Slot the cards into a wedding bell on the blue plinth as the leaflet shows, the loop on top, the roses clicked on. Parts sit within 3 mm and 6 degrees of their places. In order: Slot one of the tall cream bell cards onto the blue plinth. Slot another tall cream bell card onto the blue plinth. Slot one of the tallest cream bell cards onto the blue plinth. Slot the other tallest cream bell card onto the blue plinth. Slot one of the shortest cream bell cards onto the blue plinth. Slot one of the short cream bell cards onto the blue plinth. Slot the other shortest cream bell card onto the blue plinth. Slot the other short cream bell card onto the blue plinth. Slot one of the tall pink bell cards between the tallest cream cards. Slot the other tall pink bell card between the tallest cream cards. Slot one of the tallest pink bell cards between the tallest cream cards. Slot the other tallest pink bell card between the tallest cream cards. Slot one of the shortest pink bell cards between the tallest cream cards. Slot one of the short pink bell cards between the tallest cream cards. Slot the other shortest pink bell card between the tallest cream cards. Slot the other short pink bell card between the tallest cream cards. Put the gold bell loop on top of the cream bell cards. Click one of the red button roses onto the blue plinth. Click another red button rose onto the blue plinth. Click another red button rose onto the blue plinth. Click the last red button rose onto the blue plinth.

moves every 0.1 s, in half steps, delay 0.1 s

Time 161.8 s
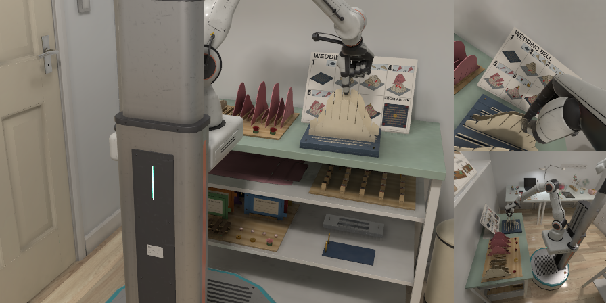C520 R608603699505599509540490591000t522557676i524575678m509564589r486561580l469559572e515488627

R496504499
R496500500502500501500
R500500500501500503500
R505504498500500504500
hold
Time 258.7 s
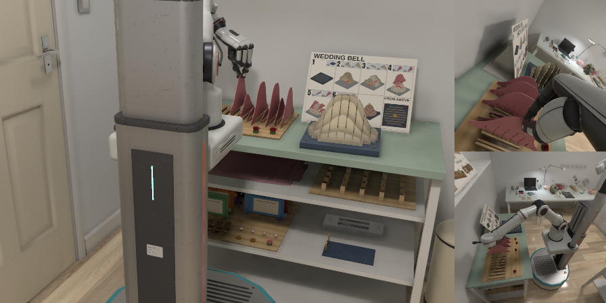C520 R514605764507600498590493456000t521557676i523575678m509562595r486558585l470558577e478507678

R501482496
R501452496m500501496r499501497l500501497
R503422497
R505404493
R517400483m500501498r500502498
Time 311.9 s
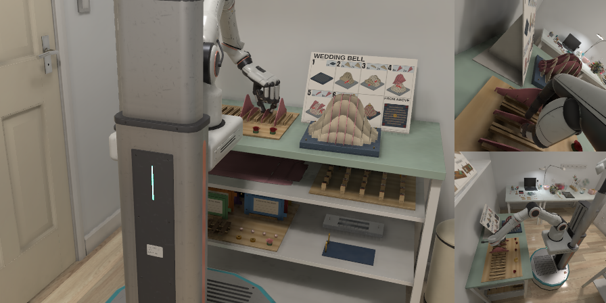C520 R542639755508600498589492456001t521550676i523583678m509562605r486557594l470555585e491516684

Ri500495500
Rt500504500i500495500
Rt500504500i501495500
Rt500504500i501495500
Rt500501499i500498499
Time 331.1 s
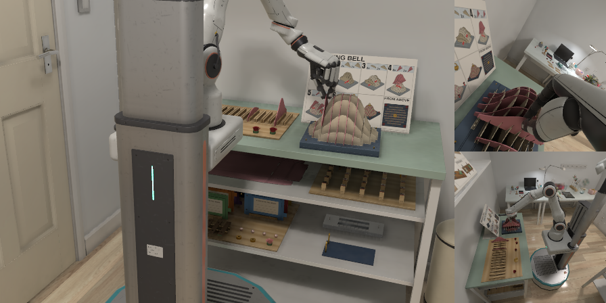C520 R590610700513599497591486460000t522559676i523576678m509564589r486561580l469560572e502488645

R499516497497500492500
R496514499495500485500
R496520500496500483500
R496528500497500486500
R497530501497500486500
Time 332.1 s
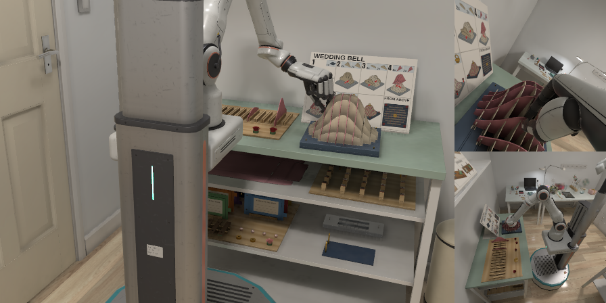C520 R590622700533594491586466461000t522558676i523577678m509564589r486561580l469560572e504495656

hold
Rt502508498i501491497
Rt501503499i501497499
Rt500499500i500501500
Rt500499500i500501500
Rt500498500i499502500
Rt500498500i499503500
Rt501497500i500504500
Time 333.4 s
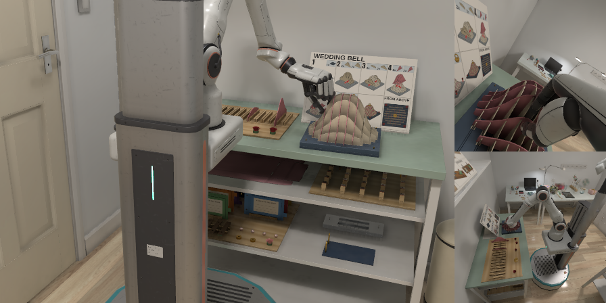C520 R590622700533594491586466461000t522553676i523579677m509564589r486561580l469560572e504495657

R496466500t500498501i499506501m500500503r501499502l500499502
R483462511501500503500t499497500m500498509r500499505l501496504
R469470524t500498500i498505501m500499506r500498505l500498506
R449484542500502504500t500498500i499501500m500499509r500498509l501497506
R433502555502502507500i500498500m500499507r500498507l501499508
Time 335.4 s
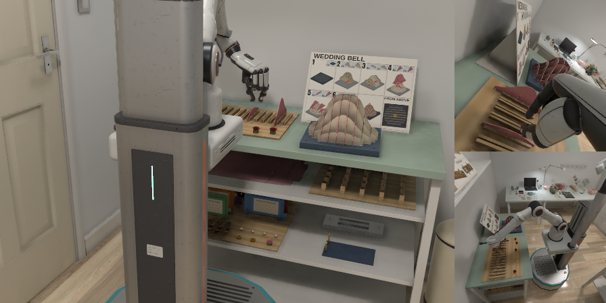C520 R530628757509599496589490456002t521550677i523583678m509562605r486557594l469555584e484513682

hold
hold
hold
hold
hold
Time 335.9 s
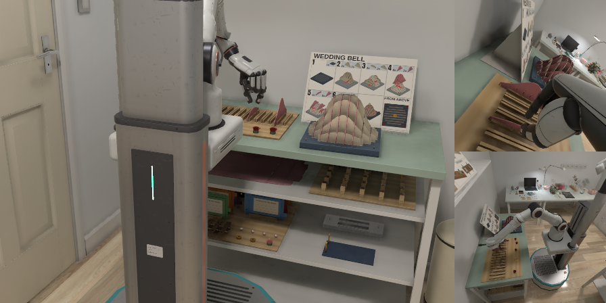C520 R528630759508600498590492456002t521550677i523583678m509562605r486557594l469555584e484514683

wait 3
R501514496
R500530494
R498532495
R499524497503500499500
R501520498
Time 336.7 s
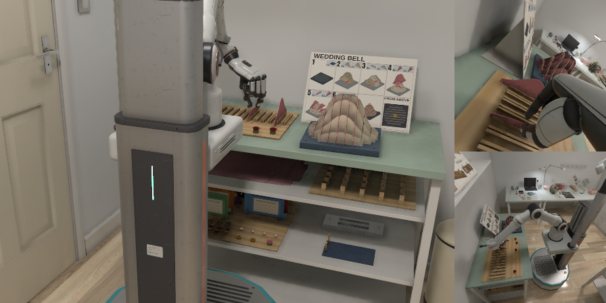C520 R528635759508600497590492456002t521550677i523583678m509562605r486557594l469555584e484516685

R501520496
R501512498
hold
hold
Rt500503500i500497500
Rt500505500i500494500
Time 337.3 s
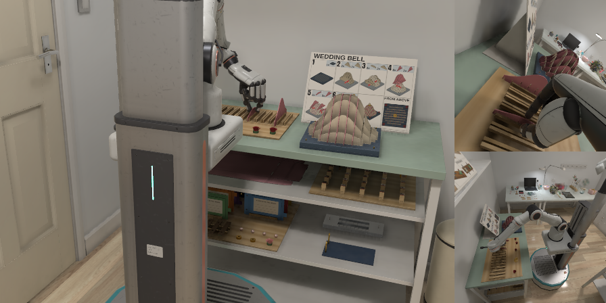C520 R528639759508600498590492456002t521550677i523583678m509562605r486557594l469555584e484518686

hold
Rt500505500i501494500
R501494498t500504500i501495500
R501480498t500504500
R501466498t500502499i500495498
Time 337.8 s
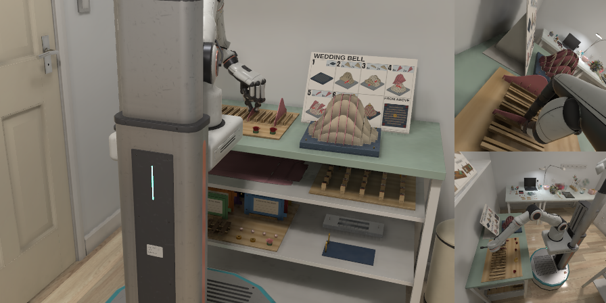C520 R528638759508600498590492456000t521556677i523576679m509562605r486557594l469555584e484517685

R499460497t500507497i501491496m500500497r500500497l501501498
R499464497t501512495i502488495m500499495r500500496l501501496
R501480498t501513496i502488496r500500496
Rm500500495r500500496l501501496
Rm500500495r500500496l501501497
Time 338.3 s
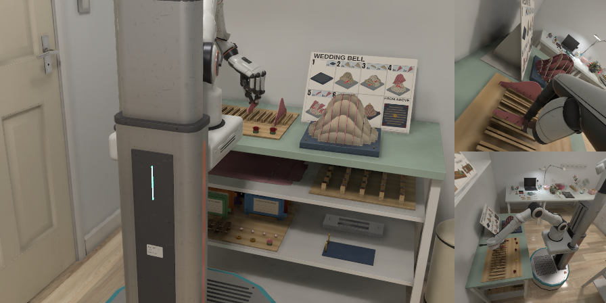C520 R528631759508600498590492456000t521557676i523575678m509561601r486557590l470556581e484514683

Rr500501496l501501497
R501492496m500500496r500501496l500501497
R501466496m500500496r500501496l500501497
R501436496
R501412496m500501496r500501496l500501497
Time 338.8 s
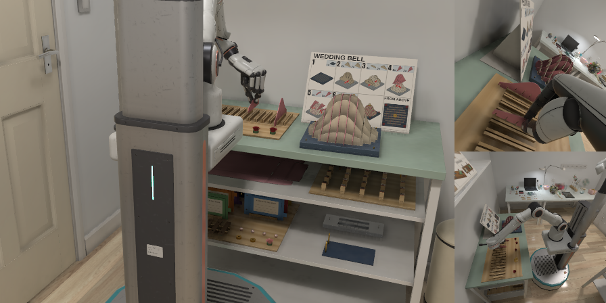C520 R528626759508600499590492456000t521557676i523575678m509561593r486558583l469558575e484511680

R507398494
R520394486499500502500
R539400472500500504500m500502498r499502499
R565424455500500506500
R586450439502500507500
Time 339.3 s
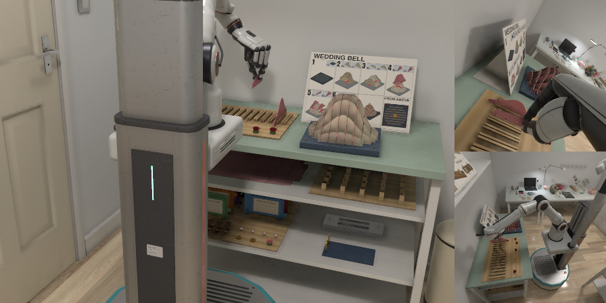C520 R534600754506600499590494457000t521557676i523574678m509564589r486560580l469559573e486499668

R596478430503500508500
R599490427503500508500
R599496429502498507500
R601496430502498507500
R599496429503500508500
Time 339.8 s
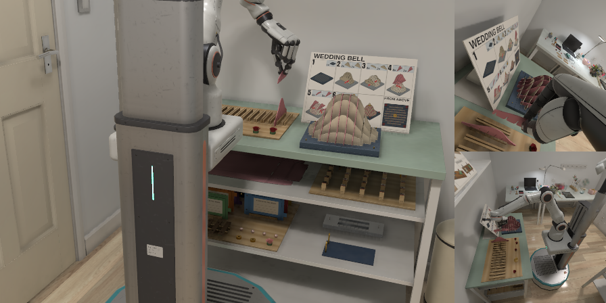C520 R557596738498600501591502458000t521557676i523575678m509564589r485560580l469559573e494492657

R599496429503500508500
R599496429502500505500
R599496429502500505500
R599494429504500506500
R598494431504500506500
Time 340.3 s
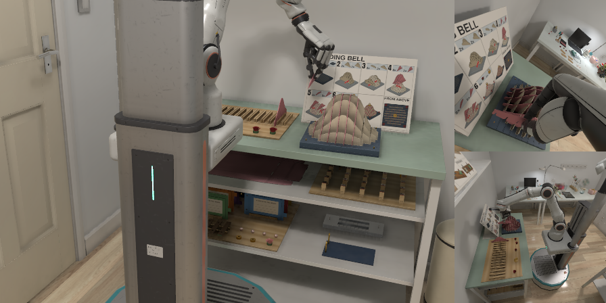C520 R587595718489599504590512459000t521557676i523575678m509564589r485560580l469559573e505490646

R598496431502500505500
R598496431502500505500
R599496429502500505500
R599498429502500505500
R593510433502500505500t502512496r500501499
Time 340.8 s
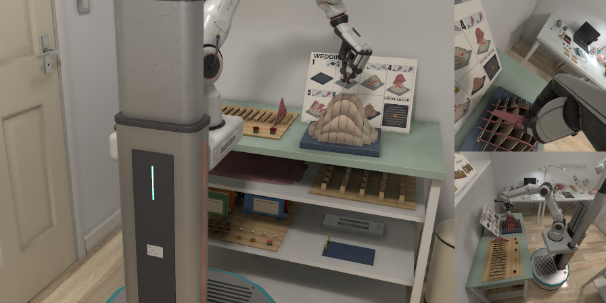C520 R611594701482598507590519460000t521557676i523575678m509564589r485560580l469559573e515493643

R586526439502500505500
R566546453501500503500
R542558469502500501500
R521560485
R509556493
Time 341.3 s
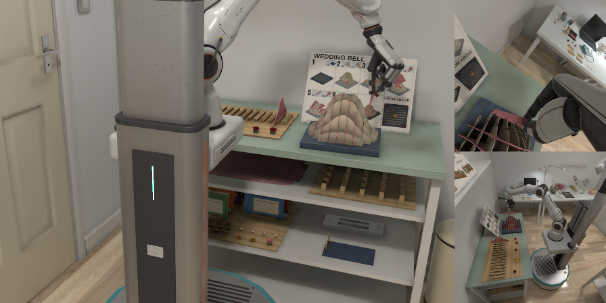C520 R631603687476597508588525461000t521557676i523575678m509564589r486561580l469559573e530501642

R500550500
R497544501
R496532500
R496522500
R497512501
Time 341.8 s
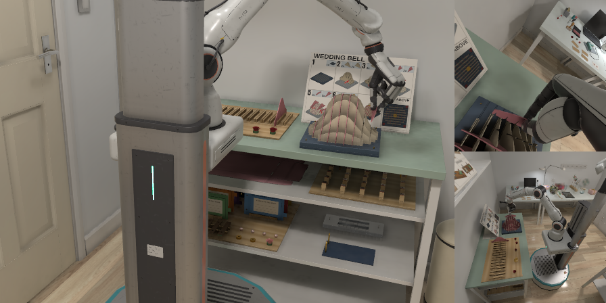C520 R633617687477597508588525460000t521557676i523575678m509564589r486561580l469559573e534506643

R498506499
hold
hold
hold
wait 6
R494498500
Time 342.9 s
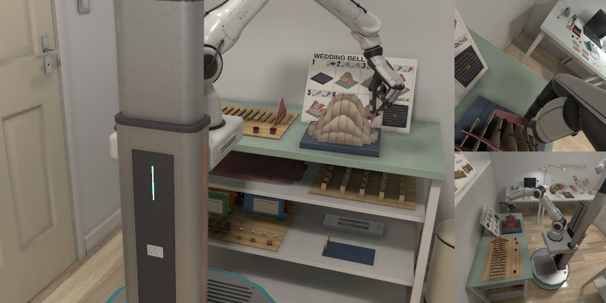C520 R633619687477597508589524460000t521557676i523575678m509564589r486561580l469559573e534506643

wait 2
R498496499
hold
R498498499
R498504499
R496512499
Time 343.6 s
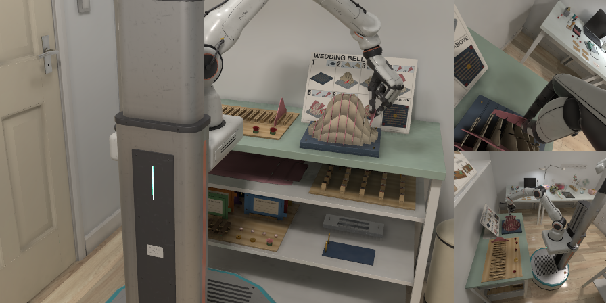C520 R633619687477597508589524460000t521557676i523575678m509564589r486561580l469559573e534506643

R496516499
R496516499
R498516499
R496516499
R496514499
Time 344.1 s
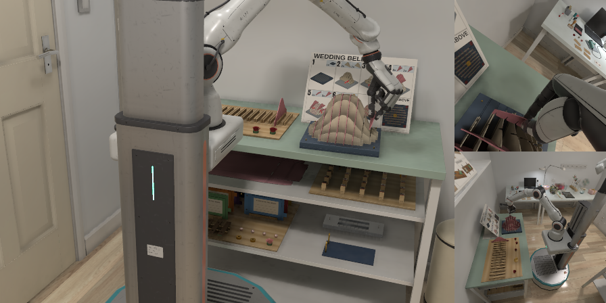C520 R633623687477597508589524460000t521557676i523575678m509564589r486561580l469559573e535507644

R498512499
R498516499
R498520499
R496522499
R496520499500500500500
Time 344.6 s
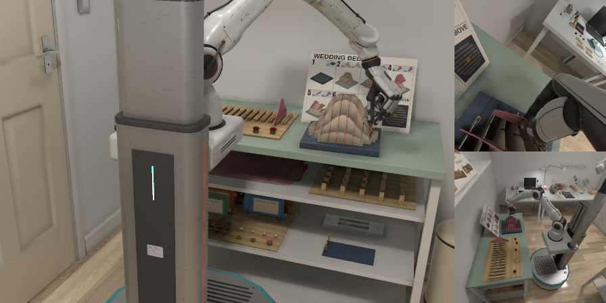C520 R633628687477597508589524460000t521557676i523575678m509564589r486561580l469559573e536509645

R496514500500500504500
R493508502503500510500
R494508500505500510500
R496512499505500510500
R496516499
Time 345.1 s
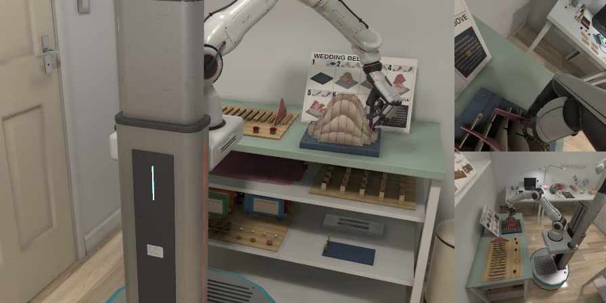C520 R632633687471595510587530461000t521557676i523575679m509564589r486561580l469559573e540513645

R496518499502500505500
R494514500t503512496i502489496
R494512500
R494508500499500502500
hold
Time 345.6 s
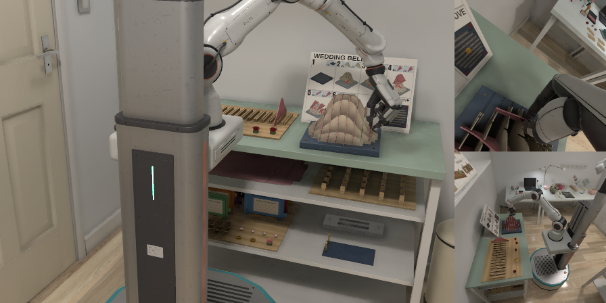C520 R632634687468594511586533462000t521556676i524574678m509564589r486561580l469559573e541514645

hold
R496502499
R496498499
R496498499
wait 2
Rt502507498i501495498
Rt499500500i500499500
Rt500499500i500501500
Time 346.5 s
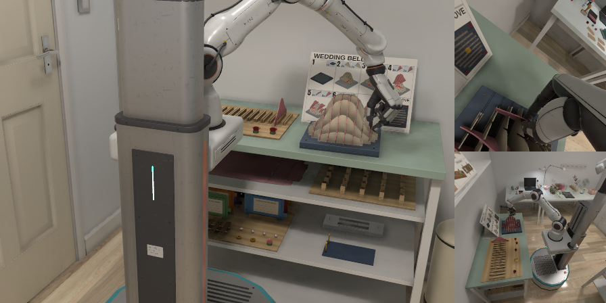C520 R632634687468594511586534461000t521555677i524575678m509564589r486561580l469559573e541514645

Rt500498500i500501500
Rt501498500i500502500
Rt500498500i499503500
R498496499t500497500i499504500
Rm500500501r500500501l500500501
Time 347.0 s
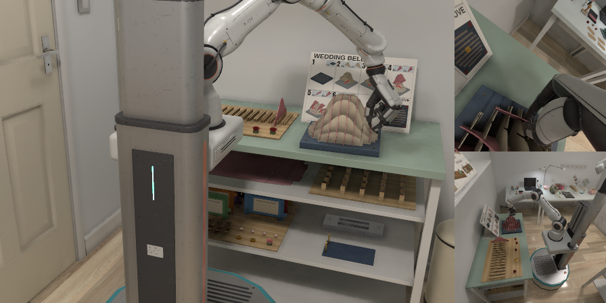C520 R632634687467594511586534461000t521552677i523578678m509564589r486561580l469559573e541514645

Rt500499500i500503500m500500503r500499502l500499502
Rr500499502
R499490497m500500503r500499502l501499502
R501480498m500499502r500499502
R503472497t500501500m500498504r500499503l501499503
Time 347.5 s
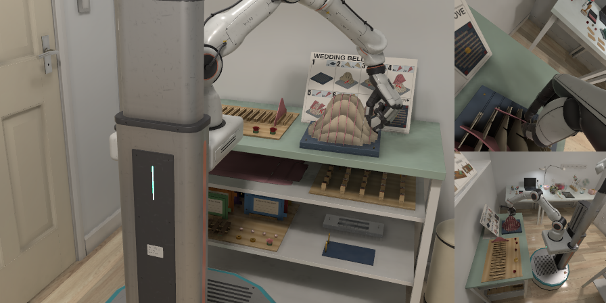C520 R632633687467594511586534461001t521550677i523581678m509564592r486560583l469558575e541514645

R503472497i499501500m500498506l501498504
R501480498m500501506r500499503l501498504
R498490499m500502505r500500503l501498504
Rm500500503r500500503l501499504
Rm500500503r500500503
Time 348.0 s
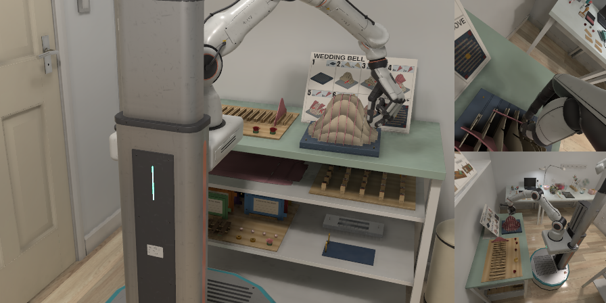C520 R633629687468594511586534461000t521551677i522582678m509564600r486558588l470555581e540513644

Rr500500503l500500502
R498480499t500498500i500502500m500500503r500500503l500501502
R498450499r500500503
R495420507m500499502r500499502
R487404516r500499502
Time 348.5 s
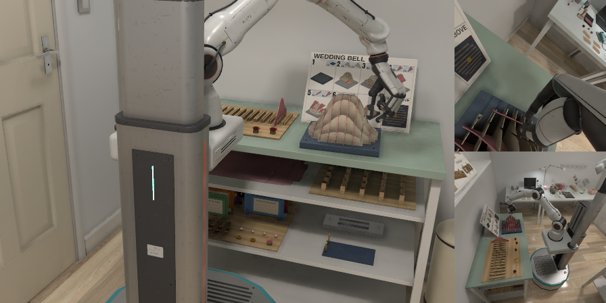C520 R633622687468594511586534461002t521550677i523583678m509563604r486558592l470556584e539511644

R475412542
R459438572498500499500
R444468594
R438492603498500499500
R435506601499500497500
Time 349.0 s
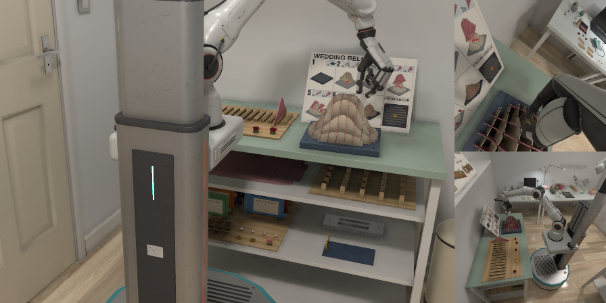C520 R622606707469595510586532461002t521550677i523583678m509563605r486557594l470556584e530506650

R431510600500500496500
R422508594498500493500
R412508588497500490500
R403508578496500488500
R396510567496500483500
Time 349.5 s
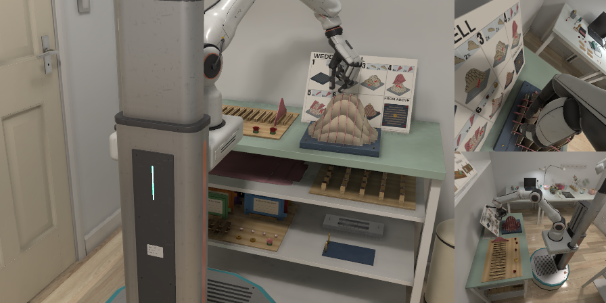C520 R603608730476597508588525460002t521550677i523583678m509563605r486557594l470556584e522506659

R389508558493502480500
R384506549491502479500
R384508543492502477500
R390510534494502478500
R400510530492500482500
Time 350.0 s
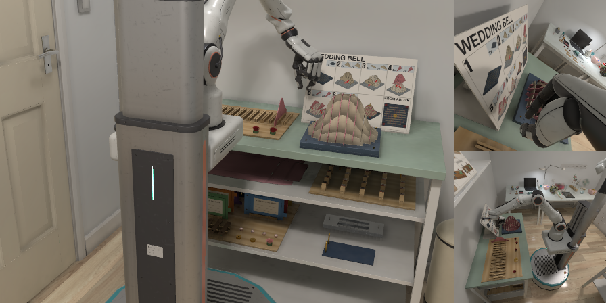C520 R574611744497600502590504457002t521549677i523583678m509563605r486557594l470556584e506502666

R420512524492500486500
R435516518494502489500
R450520513495502491500
R467518508498500495500
R486510503
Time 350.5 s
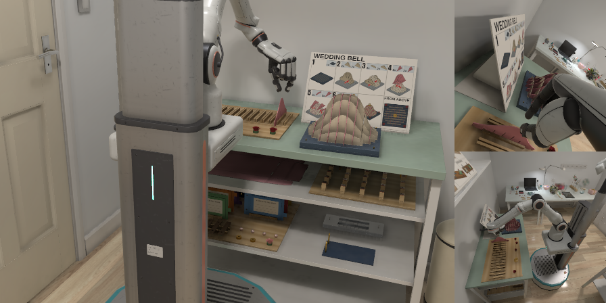C520 R555615749510599497589490456002t521549677i523583678m509563605r486557594l470556584e495505673

hold
hold
hold
R501498498500500500500
R501500498
R503516497501500503500
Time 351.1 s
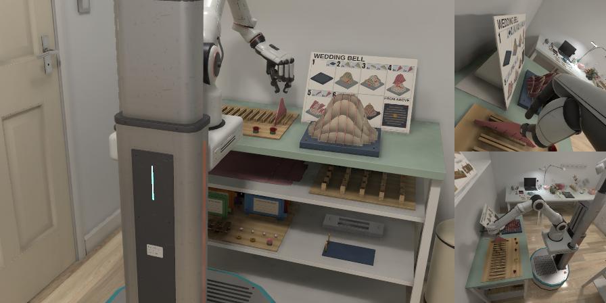C520 R555616750510599497589489456002t521549677i523583678m509563605r486557594l470556584e494505674

R507532494503500503500
R505534493503500503500
R501526496
R501520498
R499518497
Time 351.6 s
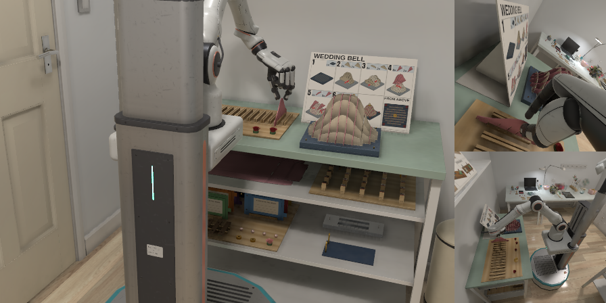C520 R555624749508600498590492456002t521549677i523583678m509563605r486557594l470556584e495507675

R499512497
hold
hold
Rt500504500i500497500
Rt500506500i500495500
Ri500495500
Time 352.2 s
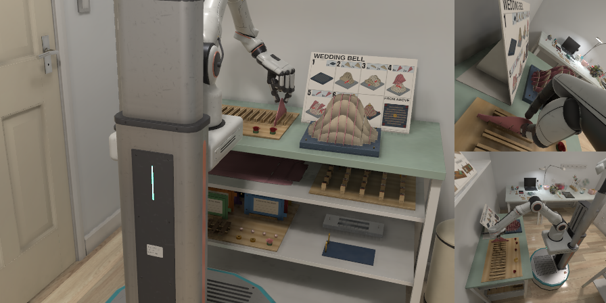C520 R555626749508600498590492456001t521550677i523583678m509562605r486557594l470556584e495508676

Rt500505500i501494500
R501496498t500505500i501494500
R501480498t500503499i501496499
R501464498t500507497i501493497m500499498r500500497l501500498
R499460497t501512495i502489495m500499495r500500496l501501496
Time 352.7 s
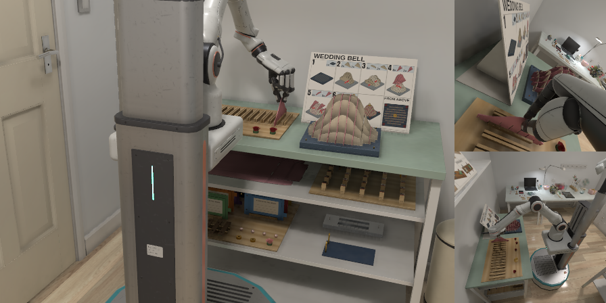C520 R555624749508600498590492456000t521556677i523576679m509562605r486557594l470556584e495508676

R499464497t501512496r500500496
R500480500i502488496m500500495r500500496l501501496
R500492500m500500496r500500496l501501497
Rm500500496r500500496l500501497
Rm500500496r500501496l500500497
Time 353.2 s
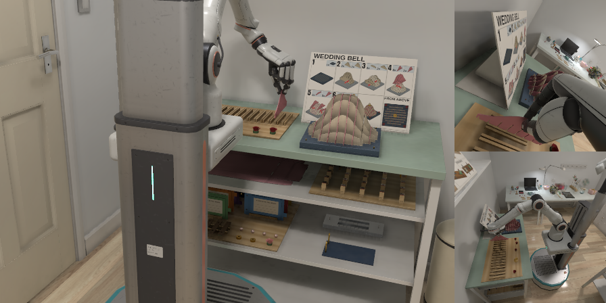C520 R555618749508600498590492456000t521557676i524575678m509562597r486557587l470557578e495505673

Rm500500496r500501496l500501497
Rm500500496r499501496l500501497
R501498496m500500496r499501497l500501497
R503500497
Rm500502498r500502498l500501498
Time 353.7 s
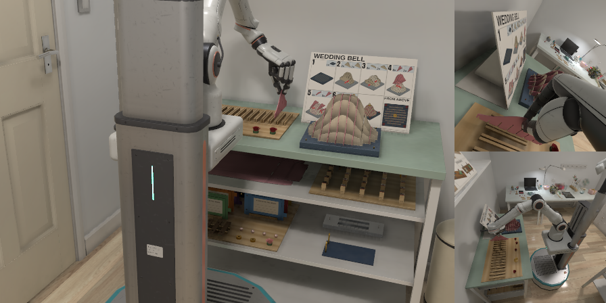C520 R556618749508600498590492456000t521557676i524575678m509562591r486558581l469559573e495505673

hold
hold
R499464497
R501430496
R501402496
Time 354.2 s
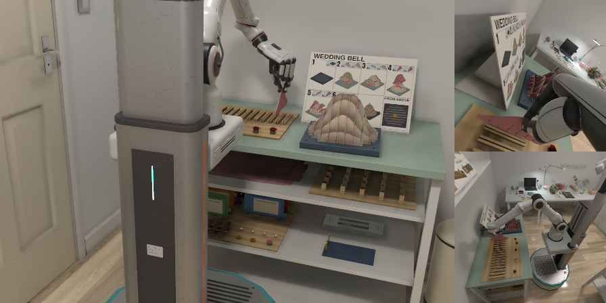C520 R556610749508600499590492456000t521557676i524575678m509564590r486560580l469560572e494502671

R506396491
R519390479
R538398463499500502500
R563424443500500504500
R582456427500500504500
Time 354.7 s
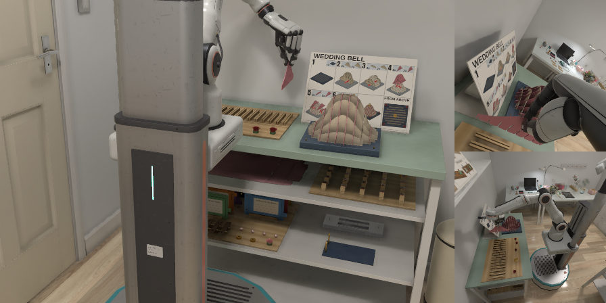C520 R562586743507600499590493457000t521557676i524575678m509564590r486560580l469560572e493495661

R592480420500498504500
R592490418500498504500
R593494416500500504500t502512496m500500499r499501499
R593494416501500503500
R593494416501500503500
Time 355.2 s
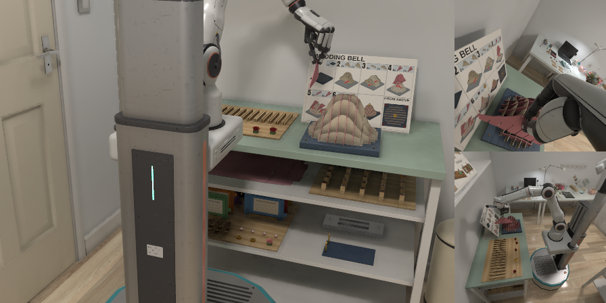C520 R589581720501600500591499458000t522557676i524575678m509564589r485561579l469560572e501489647

R593496416502500505500
R592494418502500505500
R592496418501498503500
R583500425501498503500
R573504434501500503500
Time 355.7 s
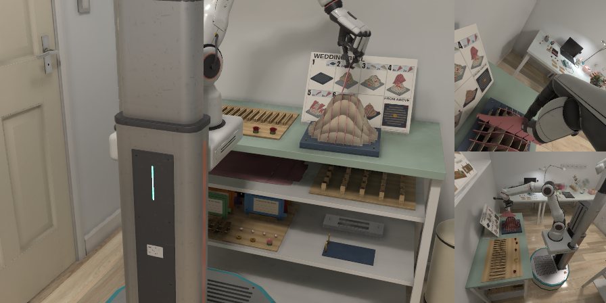C520 R614581698495600501591505459000t522557676i524575678m509564589r485561579l469560572e510489640

R558514450501500503500
R546526460
R530534473
R517536483501500498500
R506530490
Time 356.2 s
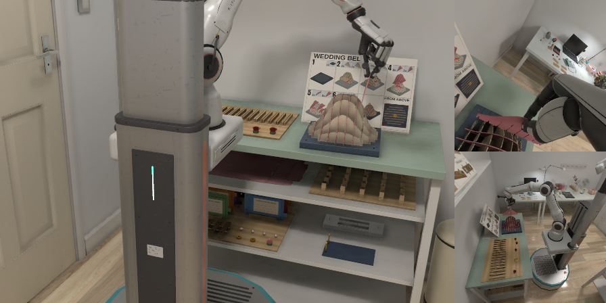C520 R625588689493600502591508459000t522557676i524575678m509564589r485561579l469560572e517492639

R500524496
R498516499
R498508499
R498502499
hold
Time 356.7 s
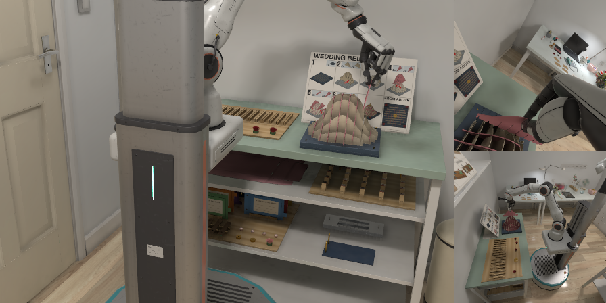C520 R626593688493600502591507459000t522557676i524575678m509564589r485561579l469560572e518493640

hold
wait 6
R496496499
hold
R496498499
hold
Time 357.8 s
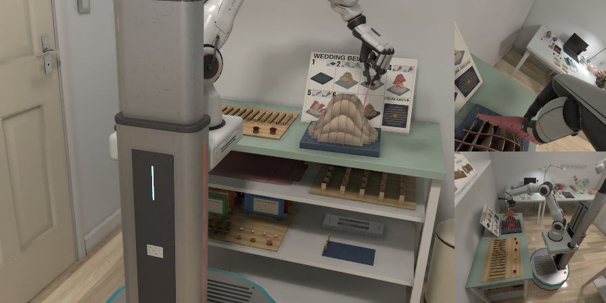C520 R626593688493600502591507459000t522557676i524575678m509564589r485561579l469560572e518493640

hold
R498504499
R497512501
R497516501
R498516499
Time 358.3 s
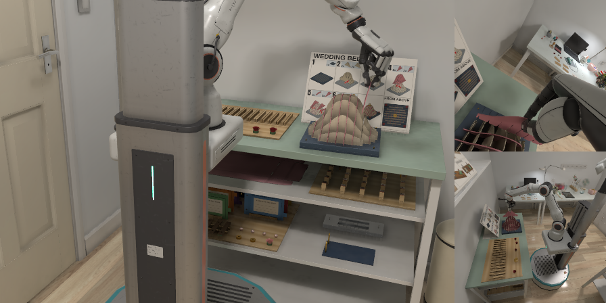C520 R626595689493600502591507459000t522557676i524575678m509564589r485561579l469560572e518493640

R498516499
R498516499
R498514499
R498514499
R496514499
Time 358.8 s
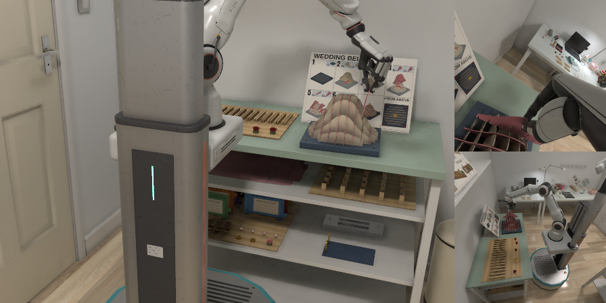C520 R626600689493600502591507459000t522557676i524575678m509564589r485561579l469560572e519494641

R496516499t503511497
R498526499
R498538499
R499542497
R499534497
